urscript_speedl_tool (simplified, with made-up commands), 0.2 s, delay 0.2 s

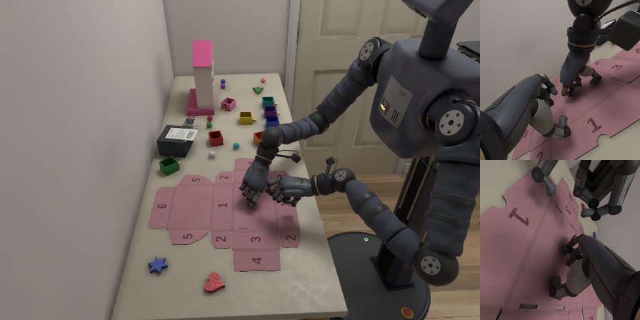R 23 848 868, -35 94 6, -18 -1 -98, 31, tips 15 15 107, 16 79 108, 6 43 74, -10 40 66, -21 39 60. L 104 790 802, -47 88 9, 87 48 -12, 30, tips 16 -16 107, 16 -78 107, 6 -44 74, -10 -41 66, -22 -39 60. Base. Camera 849, -1 62 79, 100 2 0

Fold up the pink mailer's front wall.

right: speedl(in_tool([0.000, 0.000, 0.000, 0.00, 0.00, 0.00]), a=5)
right: rq_move(165)
right: set_thumb([0.000, 0.000, 0.000])
right: set_index([0.000, 0.000, 0.000])
right: set_middle([0.000, 0.000, 0.000])
right: set_ring([0.000, 0.000, 0.000])
right: set_little([0.000, 0.000, 0.000])
left: speedl(in_tool([0.000, 0.003, -0.001, 0.00, 0.00, 0.00]), a=5)
left: rq_move(174)
left: set_thumb([0.000, 0.000, 0.000])
left: set_index([0.000, 0.000, 0.000])
left: set_middle([0.000, 0.000, 0.000])
left: set_ring([0.000, 0.000, 0.000])
left: set_little([0.000, 0.000, 0.000])
set_base([0.000, 0.000, 0.00])
